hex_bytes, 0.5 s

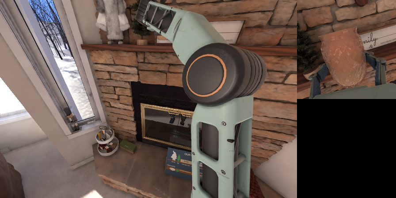R 111 -55 716, 42 9 90, 91 -2 -42, 112. Base. Head 0 31. Camera 1291, 0 52 86, 100 0 0

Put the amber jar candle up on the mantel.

8008008008008008004197713BC720800800
